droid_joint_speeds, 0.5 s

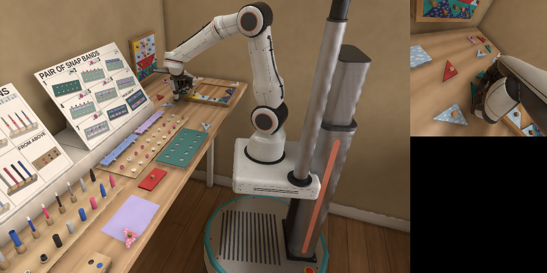R joints 25 9 115 -65 55 82, 499 -339 6, 0 -5 -100, 3 -100 5, 0, tips 24 50 154, 26 80 156, 9 62 104, -14 57 92, -30 56 84. Torso joints 390. Base. Camera 192 991 640, 10 -84 -54, -99 -12 0

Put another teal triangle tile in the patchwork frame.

[0.07, -0.17, 0.00, 0.12, -0.01, -0.32, 1.00, 0.000, 0.000, 0.000, 0.000, -0.002, -0.001, 0.000, 0.000, -0.005, 0.000, 0.001, -0.005, -0.001, 0.002, -0.004, 0.000, 0.000, 0.000, 0.000]
